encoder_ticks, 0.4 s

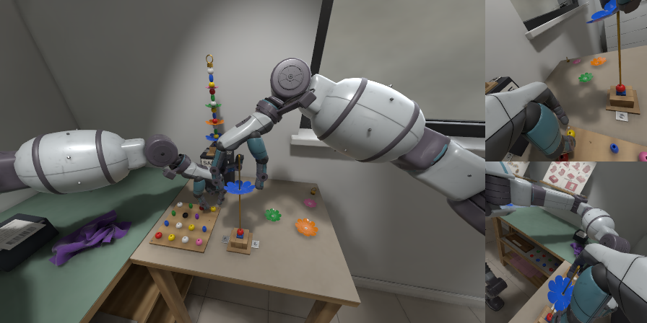R joints 119 28 -65 104 118 -83 -21, 571 79 1025, -23 -4 -97, -25 97 2, 50, tips 21 9 153, 21 104 154, 9 54 86. L joints 126 66 -95 116 96 -49 0, 671 195 847, -11 -9 -99, -64 77 0, 13, tips 21 -34 153, 23 -82 155, 9 -54 93. Torso joints 291. Base. Head 10 30. Camera 264 16 1266, 85 15 -50, 17 -99 0
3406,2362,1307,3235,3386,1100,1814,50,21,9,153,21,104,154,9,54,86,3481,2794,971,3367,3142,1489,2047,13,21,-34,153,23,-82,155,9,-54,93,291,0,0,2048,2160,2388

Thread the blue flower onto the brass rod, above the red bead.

3347,2378,1270,3258,3333,1141,1780,35,21,11,153,21,100,154,9,54,86,3483,2794,972,3367,3144,1488,2047,13,22,-34,153,23,-82,155,9,-54,92,289,0,0,2048,2160,2388
